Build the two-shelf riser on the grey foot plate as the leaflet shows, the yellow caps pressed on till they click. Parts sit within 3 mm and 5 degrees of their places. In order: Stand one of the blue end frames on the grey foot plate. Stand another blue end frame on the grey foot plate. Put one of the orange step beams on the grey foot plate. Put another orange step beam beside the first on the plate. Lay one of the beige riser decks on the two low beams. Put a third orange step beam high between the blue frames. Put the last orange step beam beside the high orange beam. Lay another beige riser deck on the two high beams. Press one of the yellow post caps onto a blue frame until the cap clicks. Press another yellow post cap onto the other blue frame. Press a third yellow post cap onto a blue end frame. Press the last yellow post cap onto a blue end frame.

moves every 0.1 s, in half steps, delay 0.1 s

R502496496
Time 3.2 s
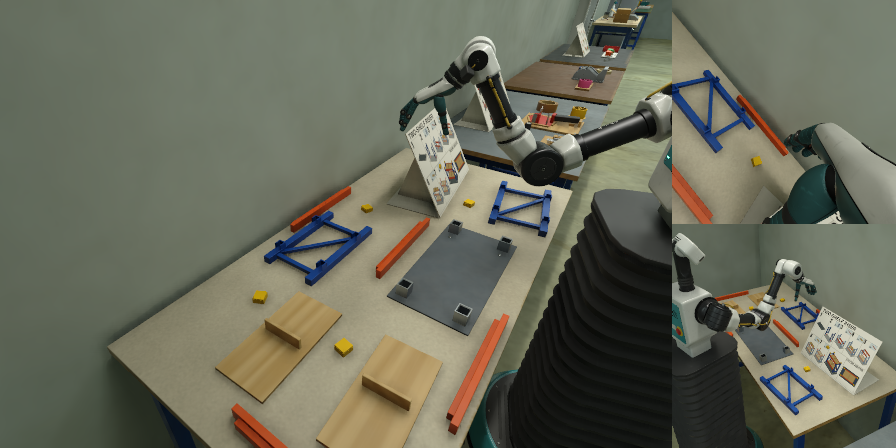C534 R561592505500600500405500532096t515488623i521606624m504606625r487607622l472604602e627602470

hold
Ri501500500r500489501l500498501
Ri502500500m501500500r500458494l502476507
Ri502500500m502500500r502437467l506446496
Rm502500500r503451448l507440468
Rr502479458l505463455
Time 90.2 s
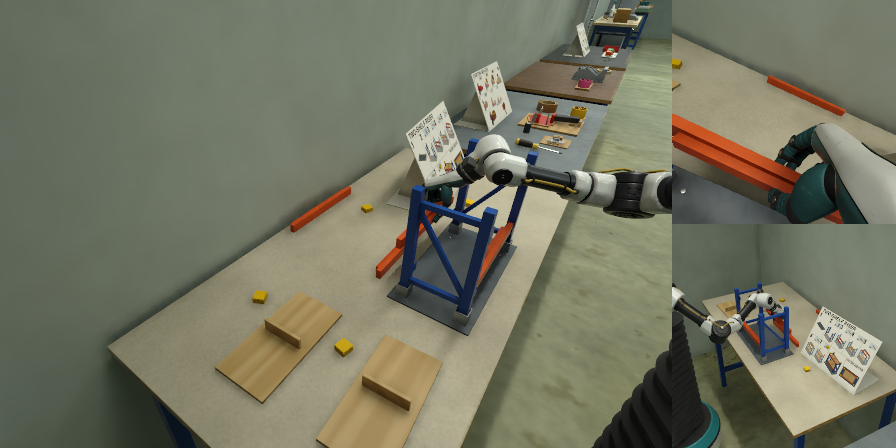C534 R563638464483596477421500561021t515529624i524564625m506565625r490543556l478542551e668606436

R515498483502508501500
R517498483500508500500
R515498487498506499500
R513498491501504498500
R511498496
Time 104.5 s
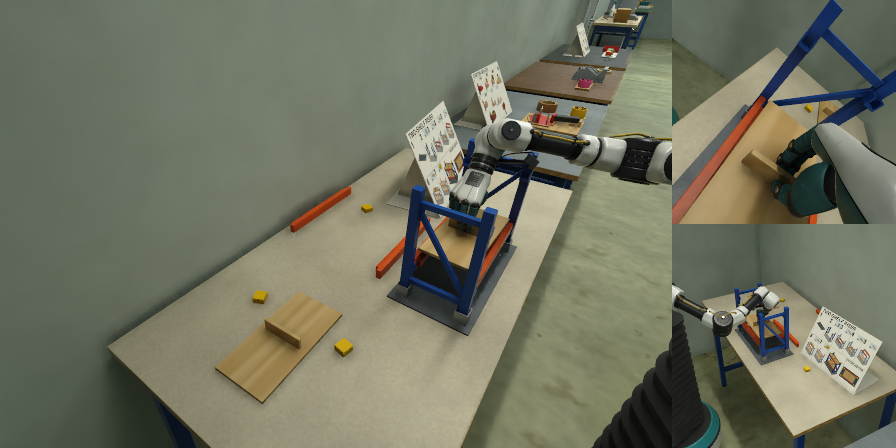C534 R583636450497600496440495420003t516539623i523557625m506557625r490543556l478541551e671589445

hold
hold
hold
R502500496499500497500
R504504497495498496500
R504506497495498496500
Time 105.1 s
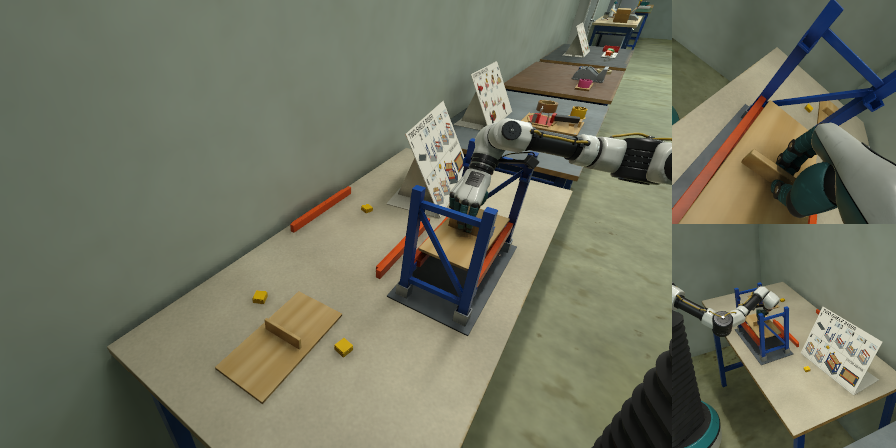C534 R583636449498600496440496420003t516539623i523557625m506557625r490543556l478541551e671590445

R504506497495498496500
R503508495495498496500
R502508496497498496500
R498504499
R494500504
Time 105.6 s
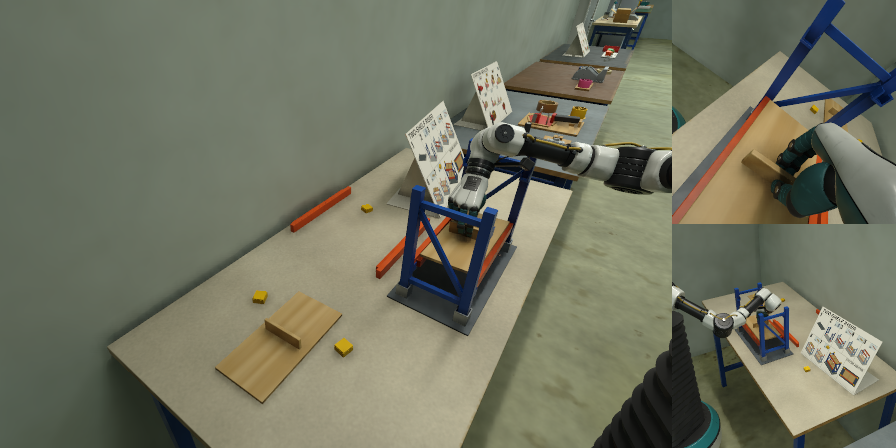C534 R584639449502600492442494419003t516539623i523557625m506557625r490543556l478541551e667595443

R494500504
R498502499505500504500
R504506497506500507500
R507506494506500507500
R505506494504500506500
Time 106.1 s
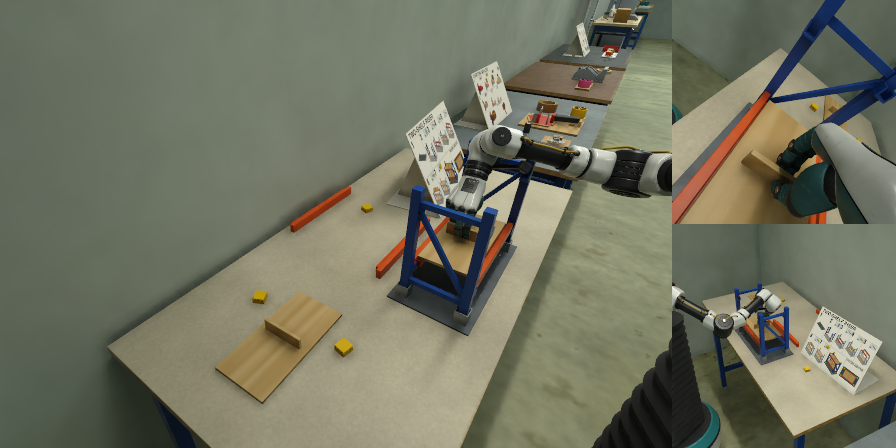C534 R583641450499600494442495419003t516539623i523557625m506557625r490543556l478541551e668595443

hold
hold
hold
hold
R501494498
R501492498
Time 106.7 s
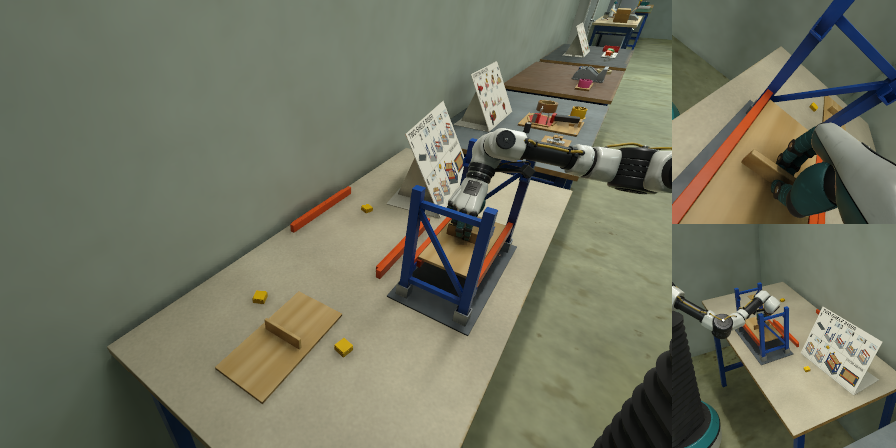C534 R583642450497600495442494419003t515539623i522557625m506557625r490543556l478541551e670594443

R499494497
R499498497t501512496i500493498m500494497
R502500496t500504499i500498499m500498499
Rt500499500i500501500m500501500
Rt500497500i499503500m500503500
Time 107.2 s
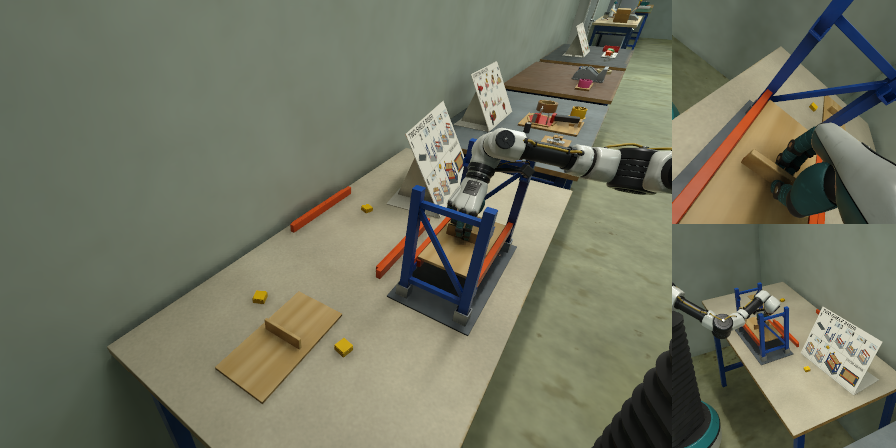C534 R583642450497600495442494419004t515538624i523557625m506557625r490543556l478541551e670594443

R501498498t500498500
hold
R499492497t500495500i500505500m500505500r500498502l500499501
R501468498t500494500i501505500r500497504l500499503
R499440502502502501500t500493501i501505500m500506501r500498507l501497504
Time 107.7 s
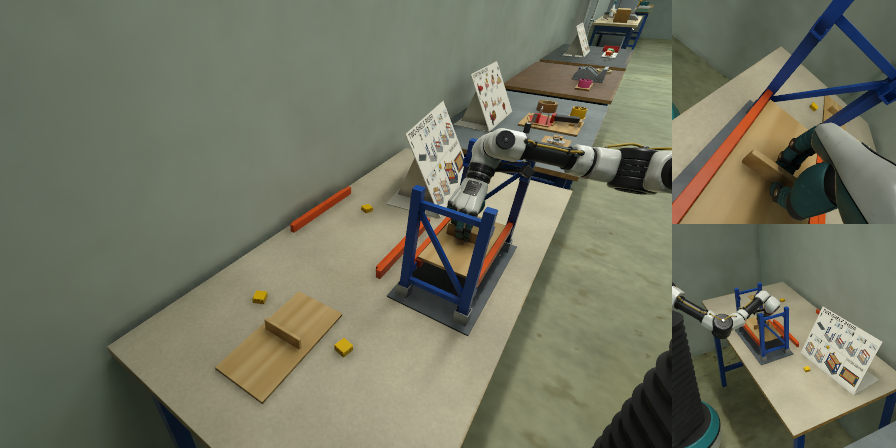C534 R583642450497600495442494419011t515535624i522561625m506561625r490543556l478541551e670594443

R487422523504512500500t500487501i501511500m500511501l501499505
R474418545505524498500r500499503
R463418569508536497500r500500502l500500502
R461420579508544497500r500500502l500500502
R463416584506552496500r500500502
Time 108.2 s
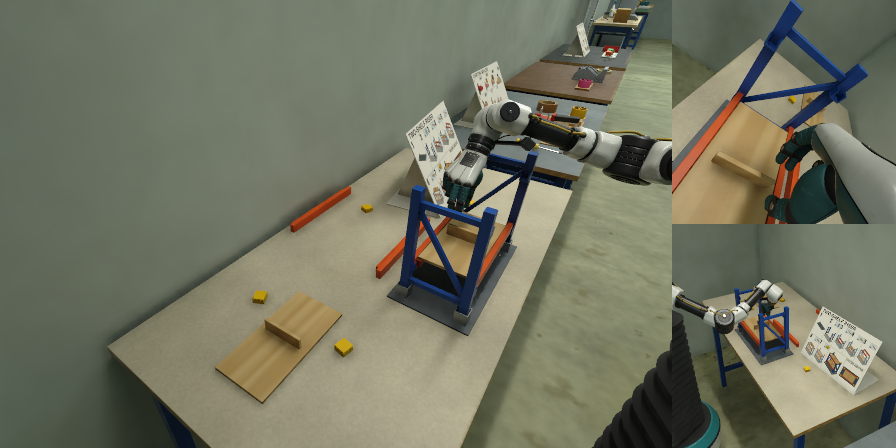C534 R577622461498600501427499431039t515520625i524574625m506574626r490540564l479539557e662589444

R468414582504556495500r500500502l500500502
R476412579503560495500
R485414575503560495500
R497416576505560498500
R507422574507556499500
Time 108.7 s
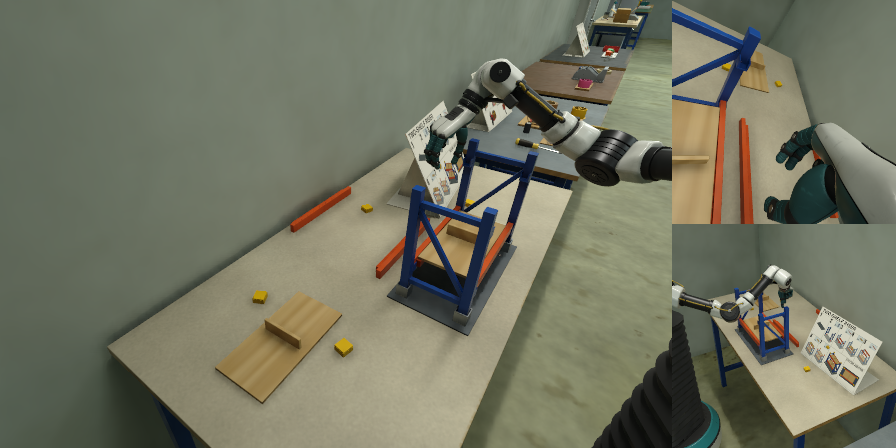C534 R571600483503600502403503476040t515519625i524574625m506574626r490540566l478539560e645583441

R515438567511544501500
R516458552510532502500
R513478528508518502500
R509490509
hold
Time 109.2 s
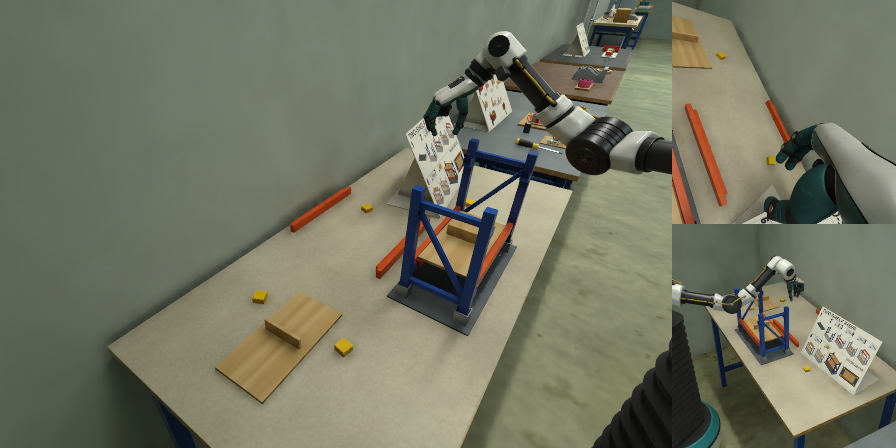C534 R573589496503600506400503506040t515519625i524574625m506574626r490540566l478539560e641578441

R502496496
hold
hold
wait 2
R504496495
hold
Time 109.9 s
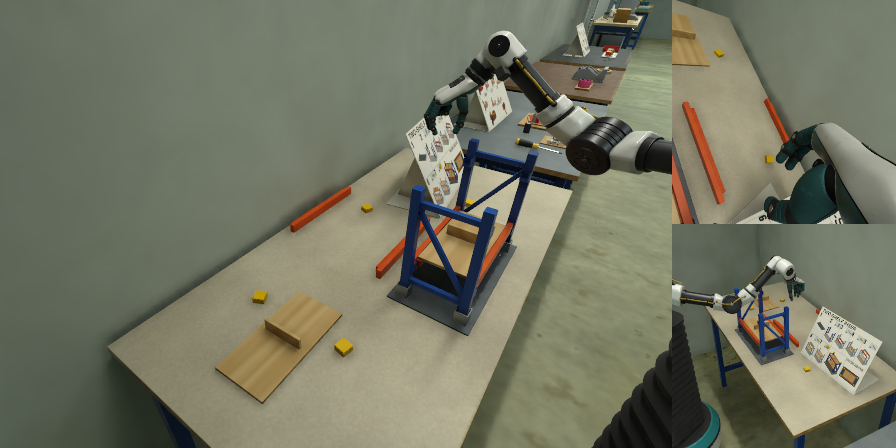C534 R573589497503600507400503506040t515519625i524574625m506574626r490540566l478539560e641579441

R504496495
hold
hold
B500499501
B501495507
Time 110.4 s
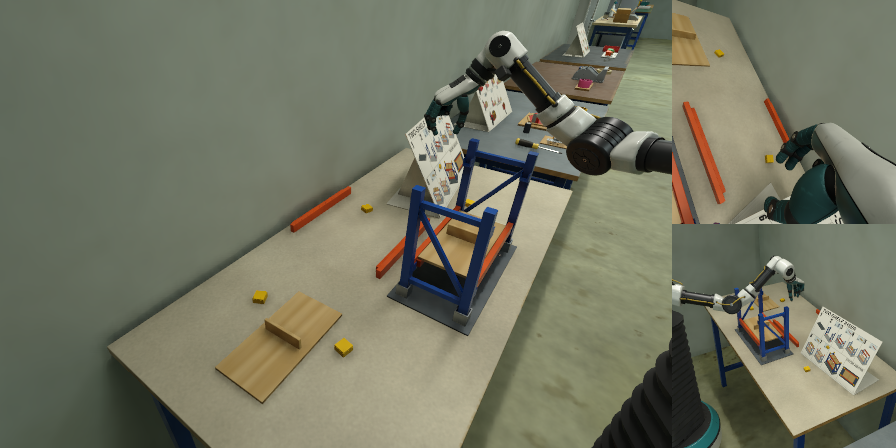C534 R573589496503600507400503506040t515519625i524574625m506574626r490540566l478539560e641579441

B502488519
B503479533
B505470546
B506464556
B508458565
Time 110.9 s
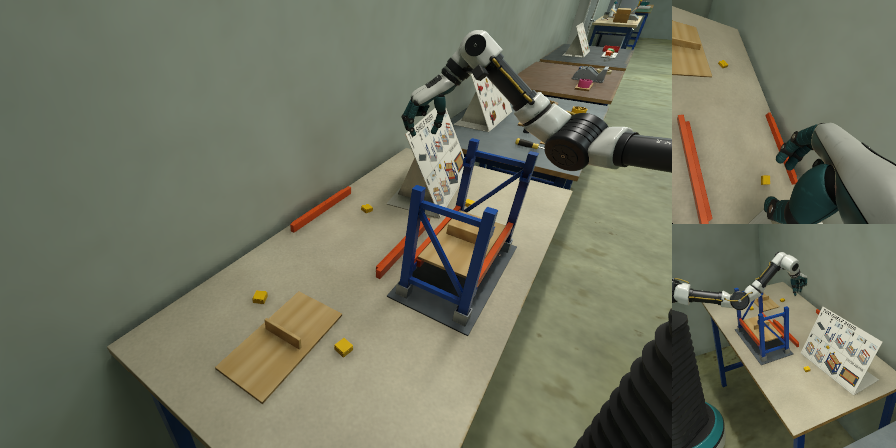C534 R550589494502600508400502492040t515519625i524574625m506574626r490540566l478539560e624578448

B509455571
B509453574
B509453575
B509456570
B508458565
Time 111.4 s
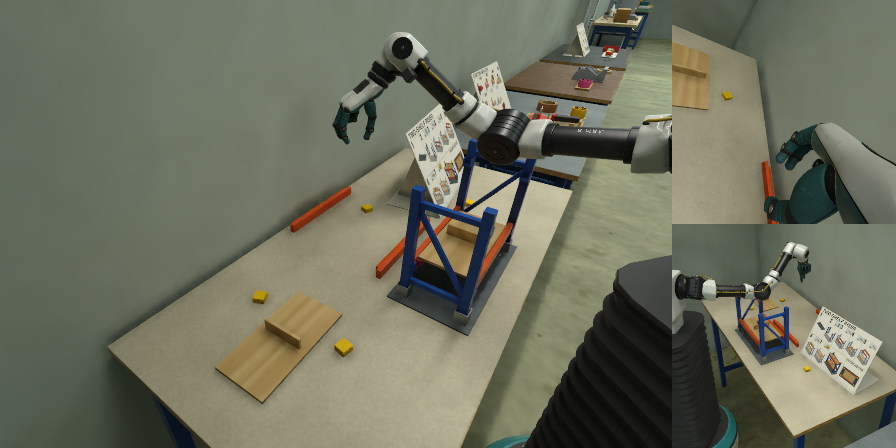C534 R504589480500600508406503466040t515519625i524574625m506574626r490540566l478539560e588579455

B506463557
B505470547
B504479534
B502487521
hold
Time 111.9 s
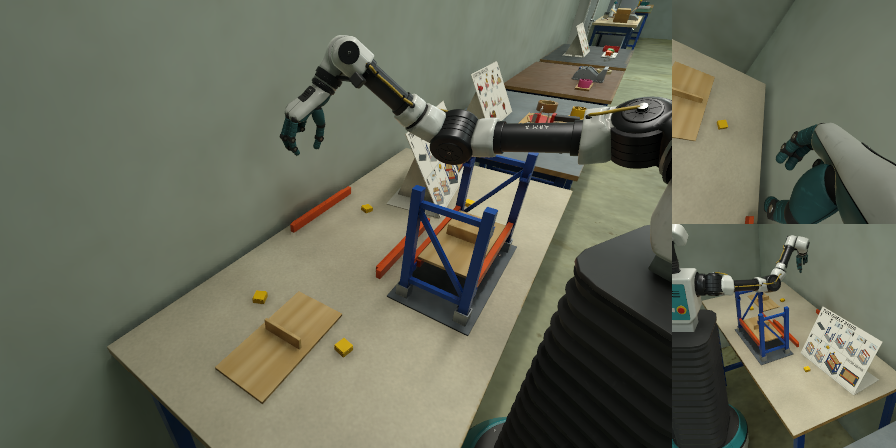C534 R480590465499600508413503451040t515519625i524574625m506574626r490540566l478539560e567579455

hold
hold
hold
hold
hold
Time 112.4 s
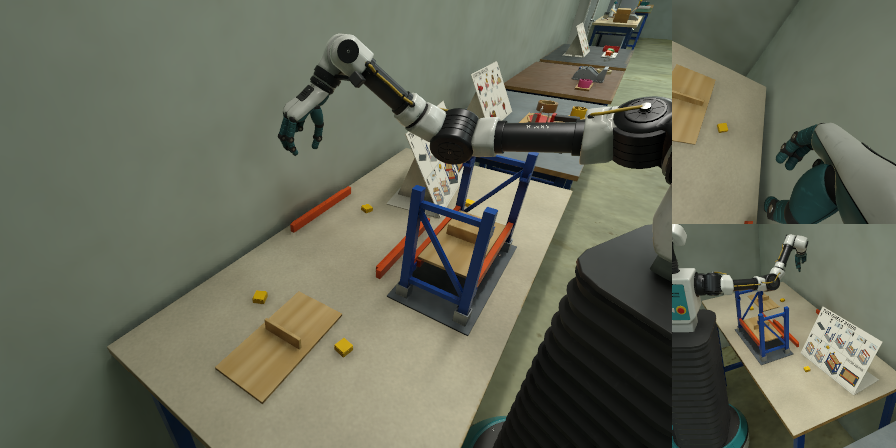C534 R480589465499600508413503451040t515519625i524574625m506574626r490540566l478539560e567579455

hold
hold
hold
R505498498
R504506500e498506499
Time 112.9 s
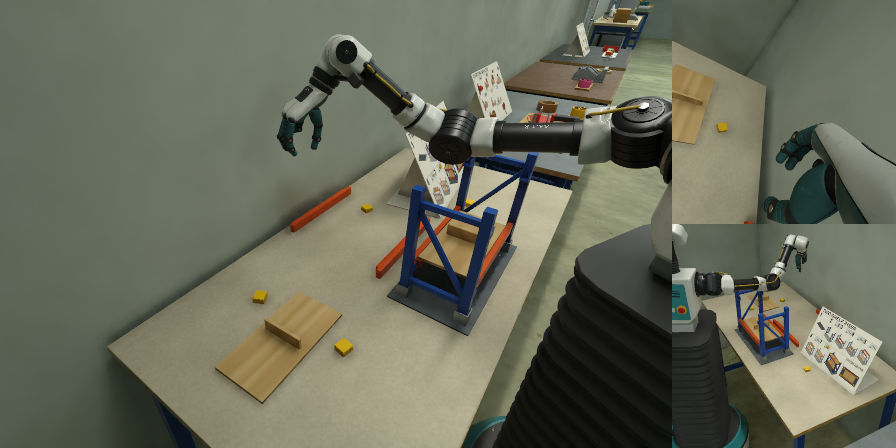C534 R480589465499600508413503451040t515519625i524574625m506574626r490540566l478539560e567579455

R503520499e498520499
R504536497e497536501
R504544497e500546504
R505550498e501550507
R505546498500500500500e500548504
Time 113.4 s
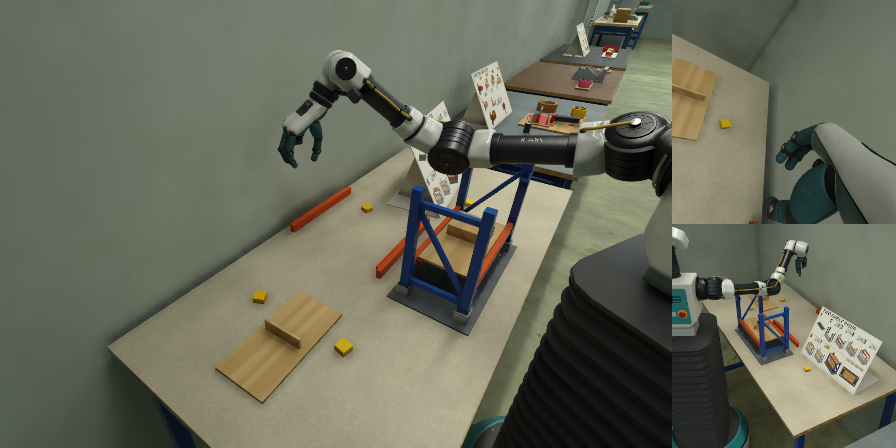C534 R480600465499600508413503451040t515519625i524574625m506574626r490540566l478539560e568589456

R505544498e500548504
R504540497e498544504
R504540497e498544504
R503540499e500544504
R504538500e499542506
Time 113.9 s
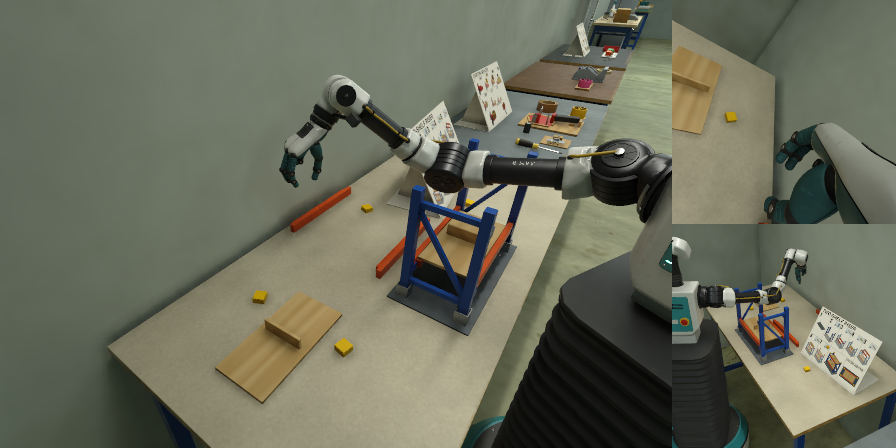C534 R480612465499600508413503451040t515519625i524574625m506574626r490540566l478539560e568601457

R505536498e499542506
R505536498e499542506
R505538498e500542509
R504532500e498540508
R504524500e496536505
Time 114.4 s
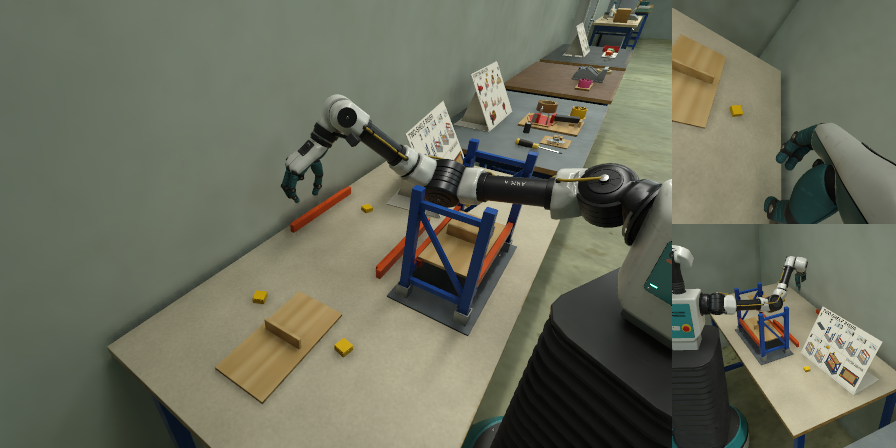C534 R480623465499600508413503451040t515519625i524574625m506574626r490540566l478539560e568613460

Re496522503
R505496498
hold
hold
hold
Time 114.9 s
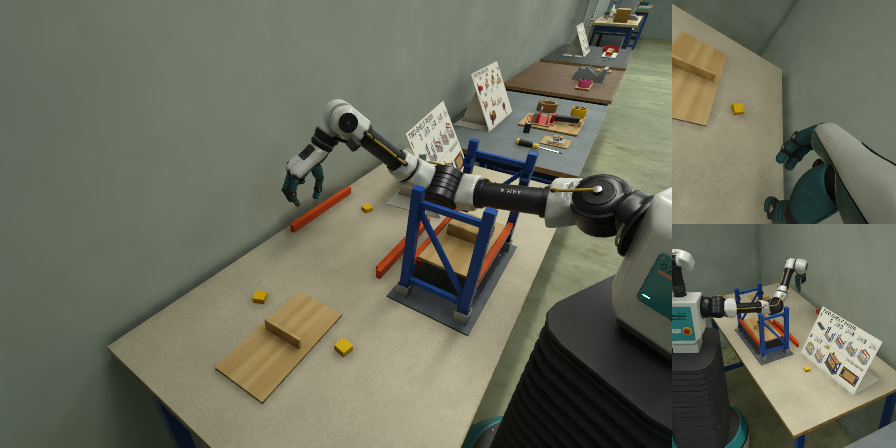C534 R480624465499600508413503451040t515519625i524574625m506574626r490540566l478539560e568615460

hold
R506508520504514500500
R509516546512528499500
R513524572516542499500
R513530586518550500500
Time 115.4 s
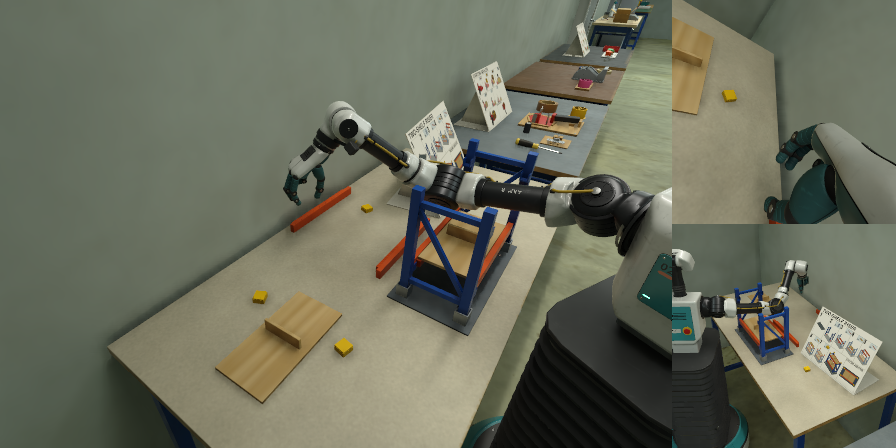C534 R481628474502599514406506468040t515519625i524574625m506574626r490540566l478539560e572615464

R515534591522556499500
R517538590524558500500
R522540585524556500500
R525540587526556501500
R525540589525554507500
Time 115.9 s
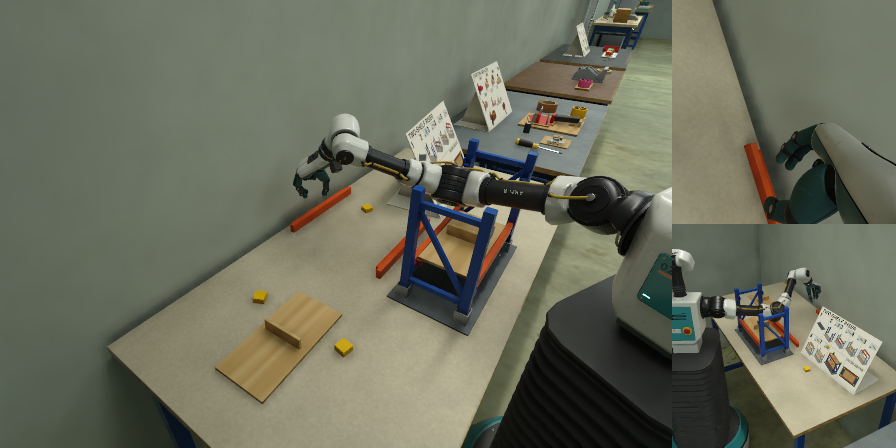C534 R485637496512595529401508514040t515519625i524574625m506574626r490540566l478539560e577617469

R522540594525554512500
R521542601523552517500
R519548595522544519500
R515552571517530515500
R512550541511516510500
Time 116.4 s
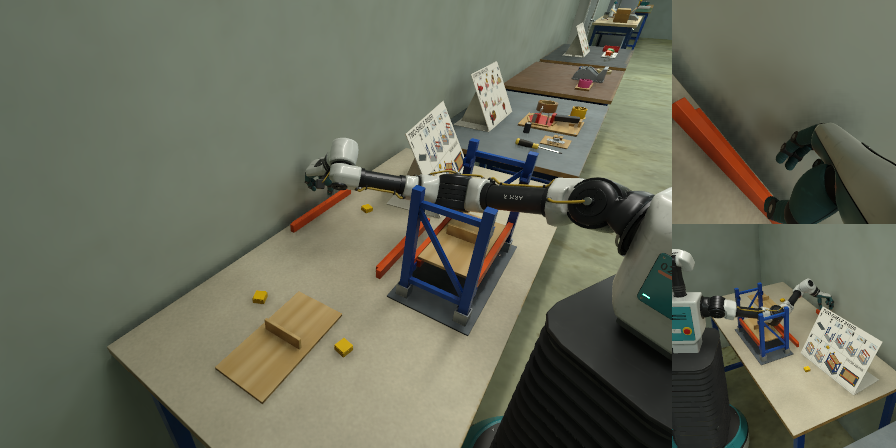C534 R489650523516590541418488557040t515519625i524574625m506574626r490540566l478539560e579624468

R508532515506508505500
R505510503
hold
hold
hold
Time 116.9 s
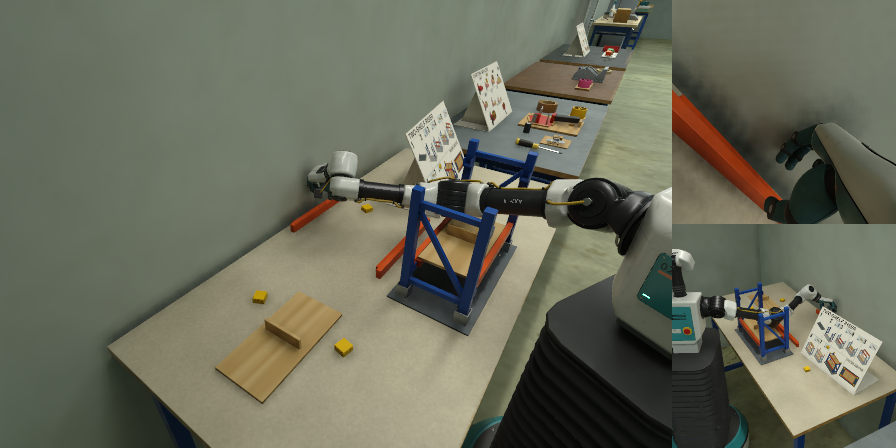C534 R490654525515589543421485559040t515519625i524574625m506574626r490540566l478539560e579626467

R524492496490506493500
R543488494482512487500
R561486489476518480500
R569492484473520474500
R565502484477520474500
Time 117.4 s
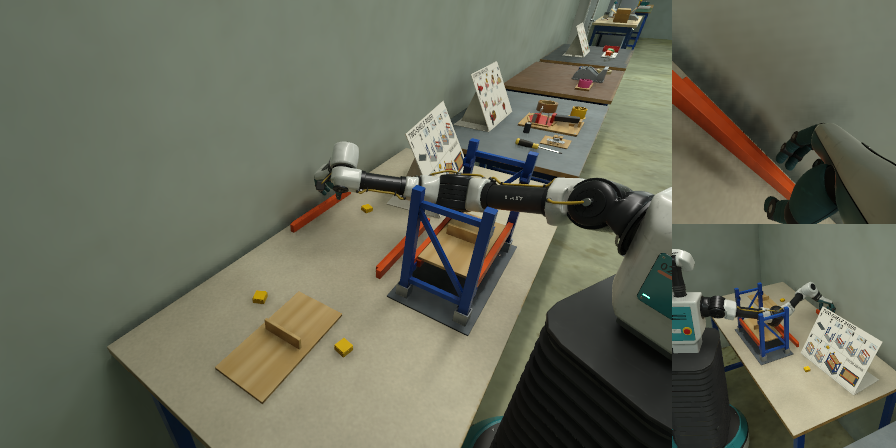C534 R500653523531591527427505569040t515519625i524574625m506574626r490540566l478539560e580622469

R551510486483516479500
R531508490490510489500
hold
hold
hold
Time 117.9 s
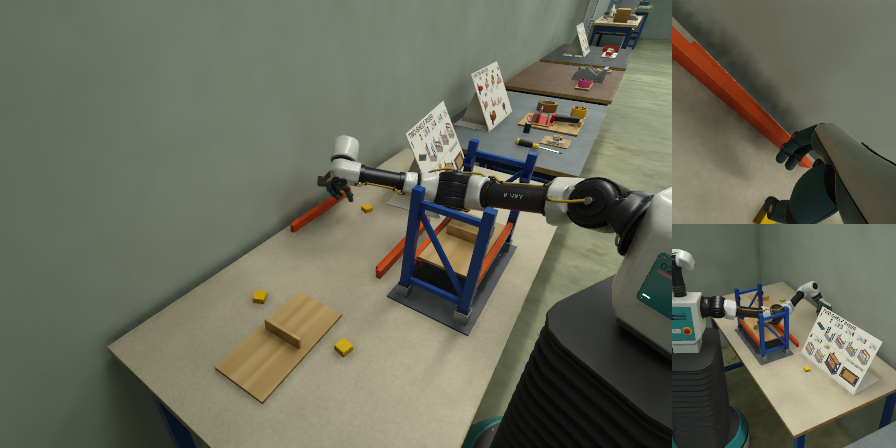C534 R507655521542590516434517573040t515519625i524574625m506574626r490540566l478539560e579621469

hold
R505492498
R507478499e496488494
R507460499e493472490
R507444499e491460487
R506444496e488460483
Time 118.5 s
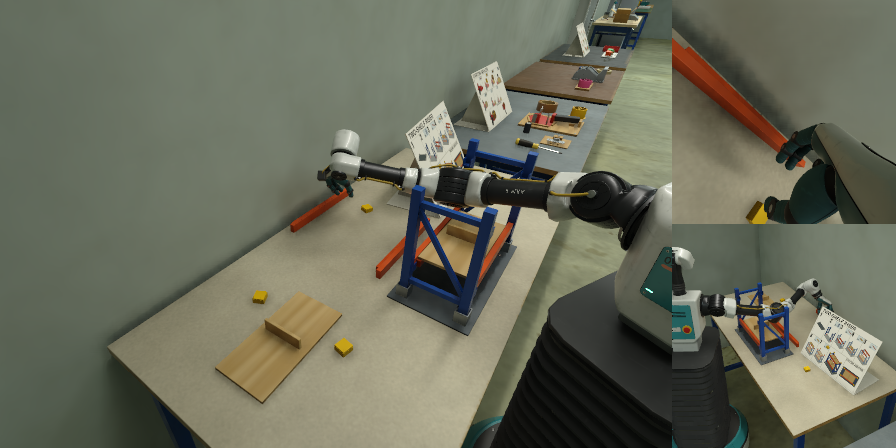C534 R507648521541590516434517573040t515519625i524574625m506574626r490540566l478539560e578616468

R506450496e488460483
R504456497e490460484
R504460497e492460485
R505474498e493466486
Re494482489
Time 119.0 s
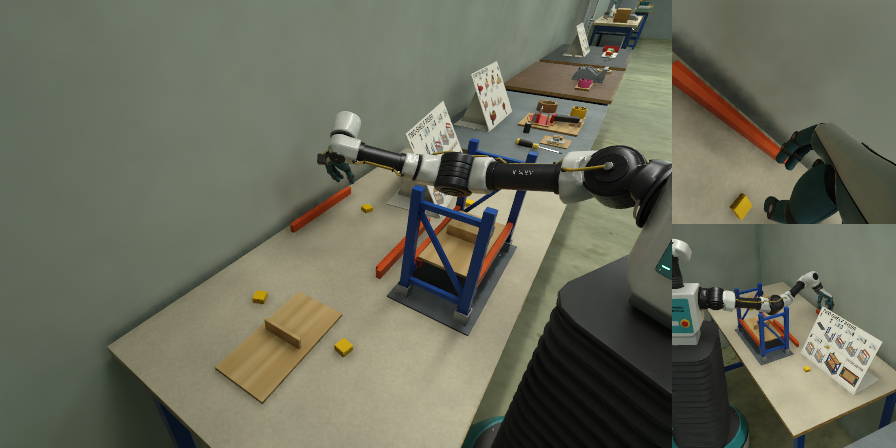C534 R507638521541590516434517573040t515519625i524574625m506574626r490540566l478539560e576606464

hold
R504500495
hold
hold
hold
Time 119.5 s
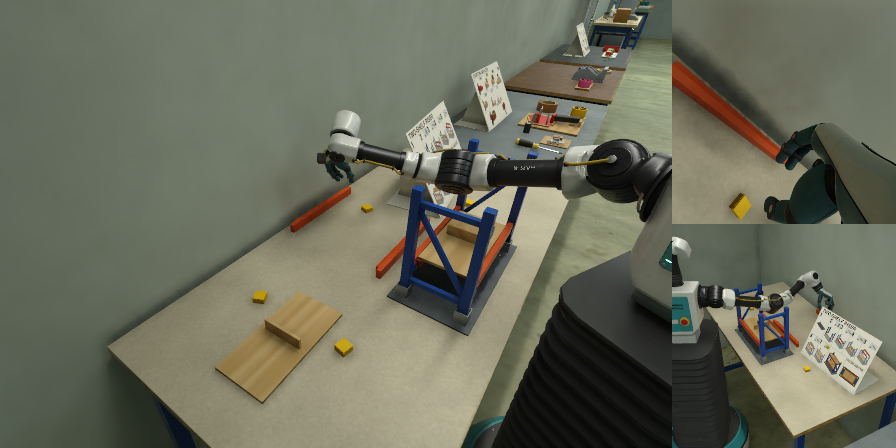C534 R507638521542589516434517573040t515519625i524574625m506574626r490540566l478539560e576605464

B505501501
B515502505
B525504508
B532505510
B533505510
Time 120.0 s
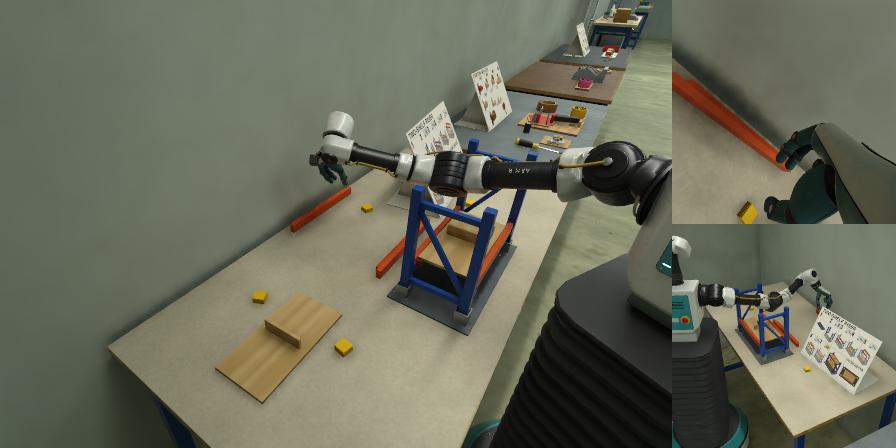C534 R497638513541590517433517572040t515519625i524574625m506574626r490540566l478539560e567605457

B527504509
B515502505
hold
hold
hold
